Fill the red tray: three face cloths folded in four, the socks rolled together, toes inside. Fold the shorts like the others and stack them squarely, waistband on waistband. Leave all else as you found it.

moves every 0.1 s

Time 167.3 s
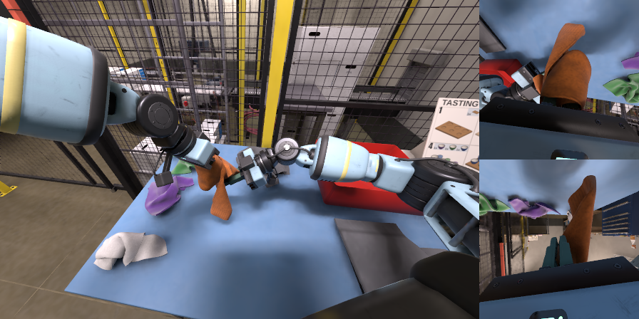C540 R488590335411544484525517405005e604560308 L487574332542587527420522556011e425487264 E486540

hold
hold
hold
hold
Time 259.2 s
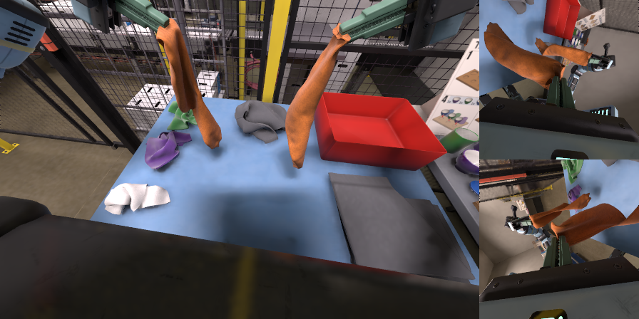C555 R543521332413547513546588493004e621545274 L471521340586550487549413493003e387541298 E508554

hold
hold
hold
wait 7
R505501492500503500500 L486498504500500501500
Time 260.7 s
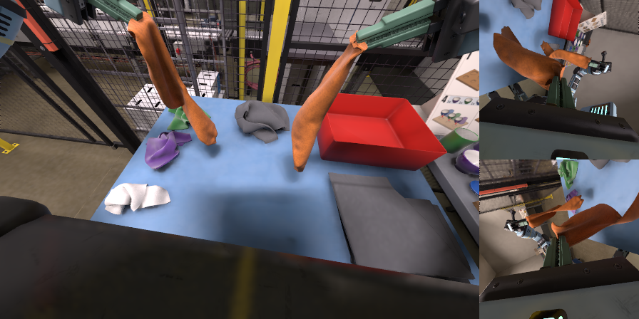C555 R548521324415548523546588487004e629545265 L458519343585552488551415492003e385539297 E508554

R512501483500508500500 L467496509500500502500
R512501483500508499500 L468496509500500502500
R511501482499508499500 L468495508500500502500
R511501482499508499500 L467495508500500503500e499488498
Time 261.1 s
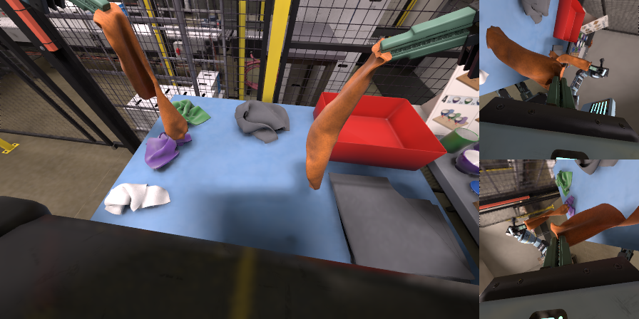C555 R553521317419549533545587481004e636545255 L443517347583554488554416492003e384536296 E508554

R512501482500508499500 L467496509e500486500
R512501482500508500500 L468496509501500502500
R511503483499507500500 L471496508501500502500
R507509490499504500500 L482497505
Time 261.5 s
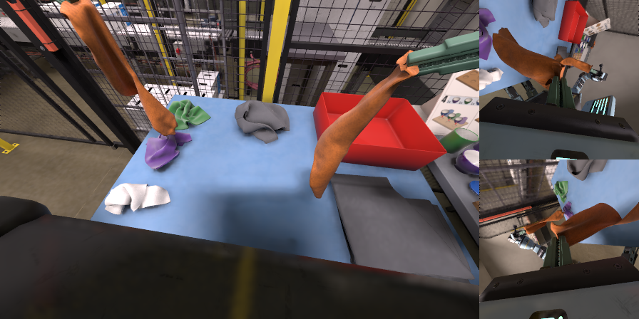C555 R558522309424550542543587475004e642543242 L429515351582557488556418492003e385530296 E508554

R503515496
R501518499
R501519499
R501519499
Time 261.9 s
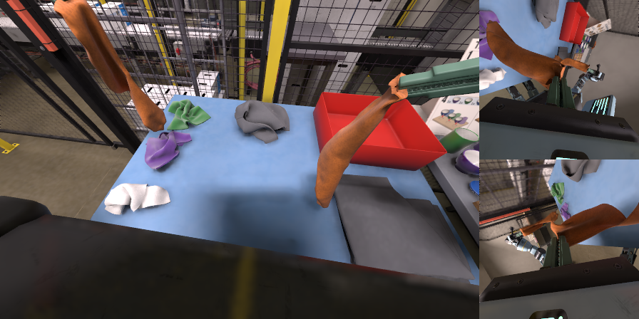C555 R559530307425550543543587475004e644545236 L427514351581557488556418492003e385530296 E508554

R500518500500501499500e504500487
R493519505499501497500
R485520510498501496500
R481521513497502496500
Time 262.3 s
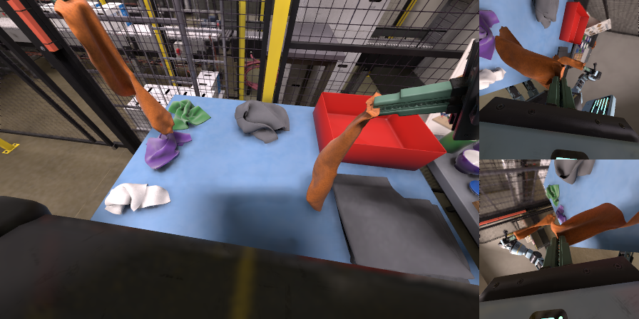C555 R556538310427553543546585473004e643547238 L427514351581557488556418491003e385530296 E508554

R482520512497502496500
R482520512497501495500 L500500500
R482520512497501495500
R482520512497502495500
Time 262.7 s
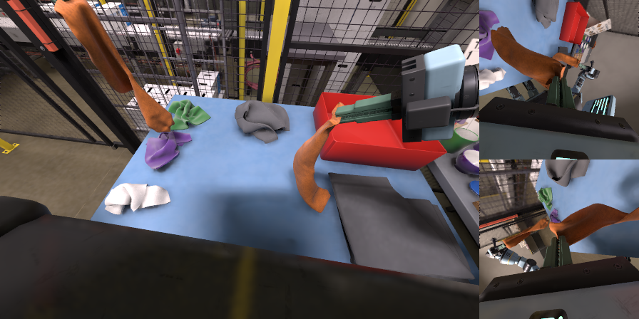C555 R548547315432560542551580468004e638550249 L427514351581557488556418491003e385530296 E508554

R482520512497502495500
R482520512497502495500
R482520513497501496500
R481520512497497495500
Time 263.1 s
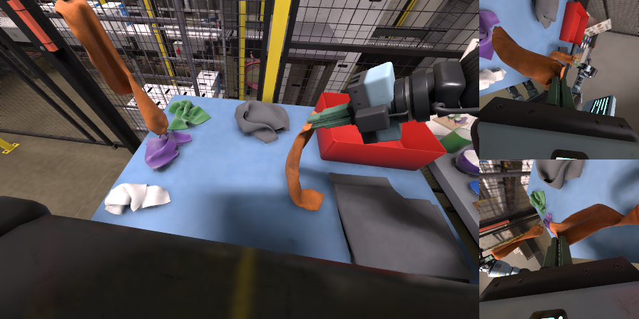C555 R540556321437567540556575464003e632553259 L427514351581557488556418492003e385530296 E508554

R481521512497493493500
R480521512497491492500
R480521512497491492500
R480521512497491492500
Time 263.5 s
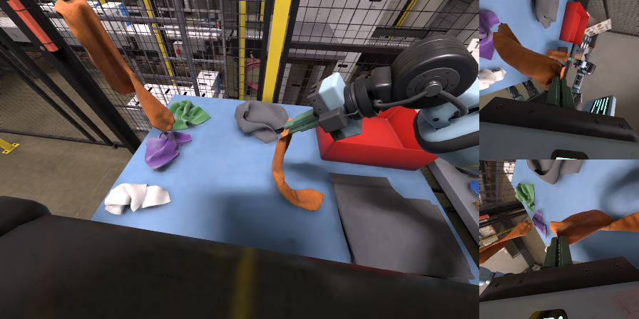C555 R531566326441575529568566468003e623554271 L427514351581557488556418492003e385530296 E508554

R480521512497491492500
R480521512497491493500
R481521512497492493500
R481521511497492492500
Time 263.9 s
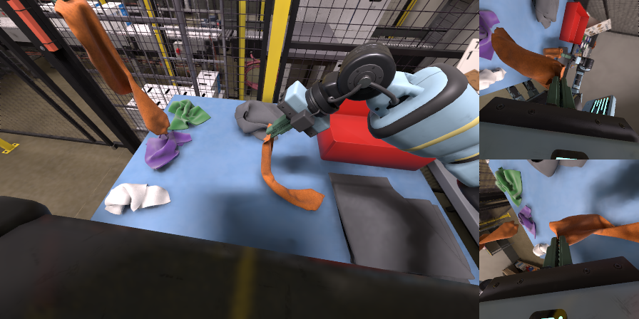C555 R522575331446583517579556475003e611555280 L427514351581557488556418492003e385530296 E508554

R480520510498491492500
R479520505499490494500
R478519499500489496500
R478519496500489497500
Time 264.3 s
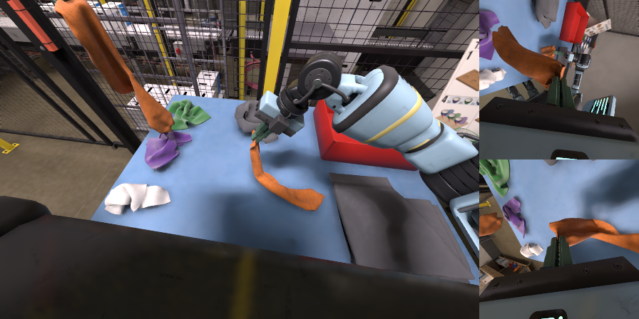C555 R513584333453588508587548486003e600556287 L427514351581557488556418492003e385530296 E508554

R478518495500489497500
R478519495500489496500
R478518496500489496500
R478518496500489496500
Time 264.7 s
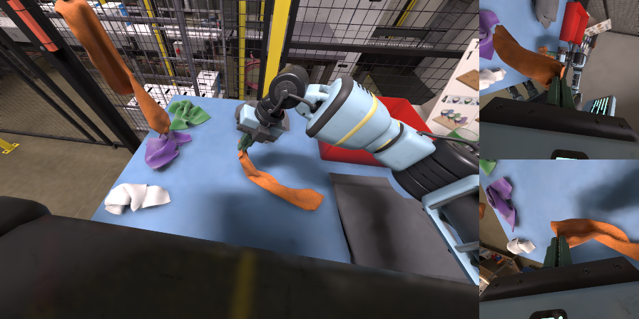C555 R503593331457590500590543501003e590558291 L427514351581557488556418492003e385530296 E508554

R477518495500489497500
R478519495500488497500
R478519496501489496500
R478517495501493497500
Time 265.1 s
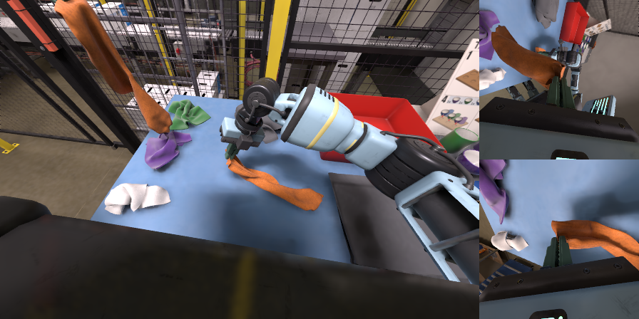C555 R493601329463593492591538517003e579560293 L427514351581557488556418492003e385530296 E508554

R479515493501496498500
R480515492501498499500
R479516492501498499500
R478516492501498498500
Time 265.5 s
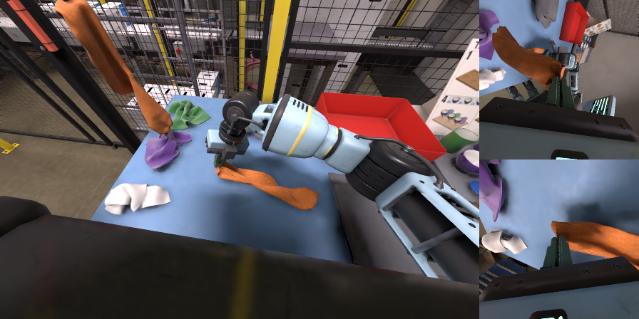C555 R484608326466594492591535522003e570562294 L427514351581557488556418492003e385530296 E508554

R478515492501498498500
R479515493501498498500
R480516493501498499500
R479516492501498499500
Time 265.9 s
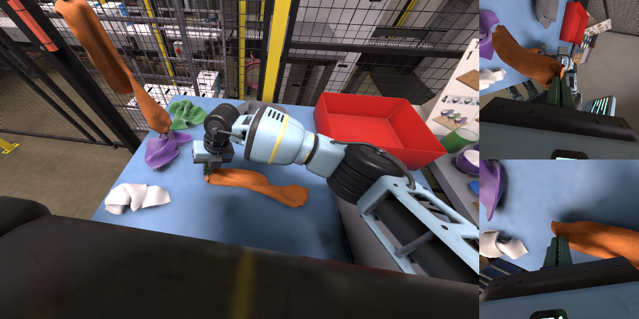C555 R474615323468595492591533525003e561564293 L427514351581557488556418492003e385530296 E508554

R480514493501498499500
R488508496501498499500
hold
R500500500
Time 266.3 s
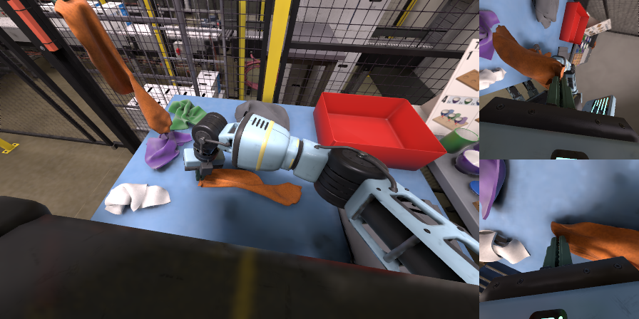C555 R469619321470595492591531528003e555566293 L427514351581557488556418492003e385530296 E508554

hold
hold
R500500500
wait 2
R500498495
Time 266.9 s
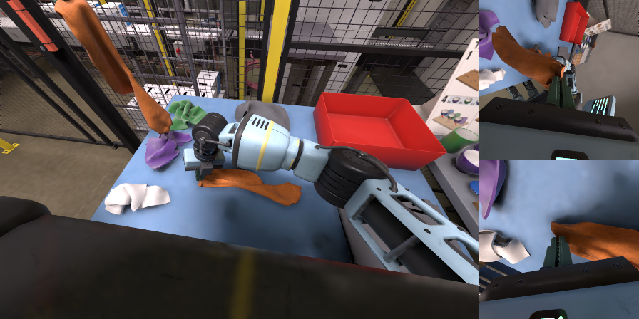C555 R469619321470595492591531528003e555566293 L427514351581557488556418492003e385530296 E508554

R500496489500500501500
R500495486500500502500
R499495486499500503500
R499499486
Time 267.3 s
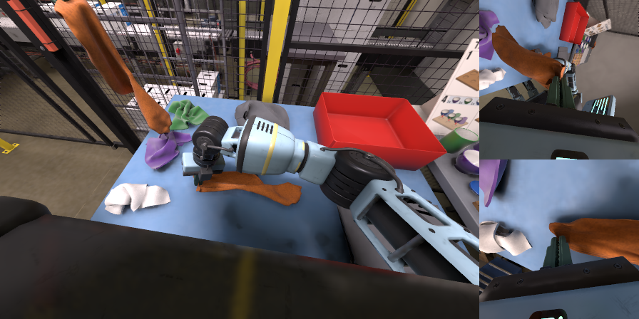C555 R468617315467594492590534527003e559567293 L427514351581557488556418492003e385530296 E508554

R501504485
R502507484
R502508484
R501506489
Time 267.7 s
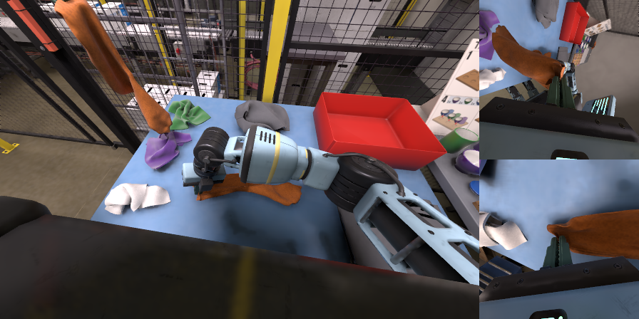C555 R469620308467594492590534527003e562569292 L427514351581557488556418492003e385530296 E508554

hold
hold
R500500500500500500510
R500500500500500500504
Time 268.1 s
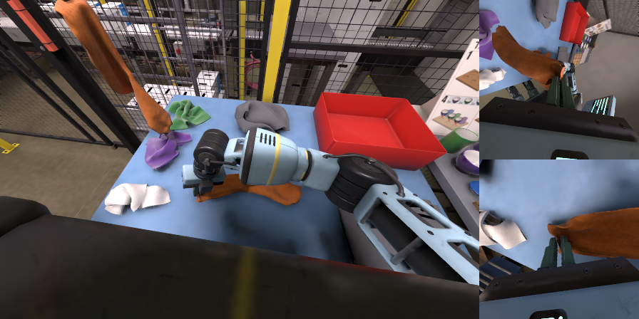C555 R469620308467594492590534527012e562569291 L427514351581557488556418492003e385530296 E508554

hold
R500500500500500500505
R500499500
hold
hold
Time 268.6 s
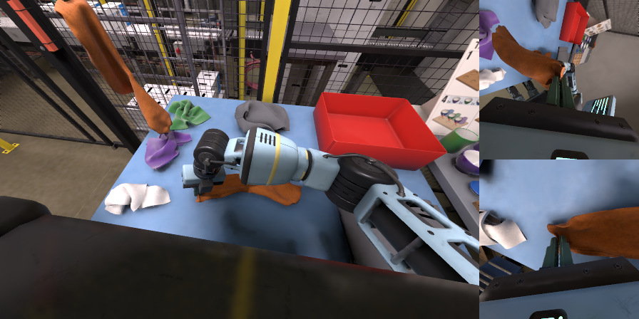C555 R469620308467594492590534527005e562569292 L427514351581557488556418492003e385530296 E508554

hold
hold
hold
R500500500500500500506
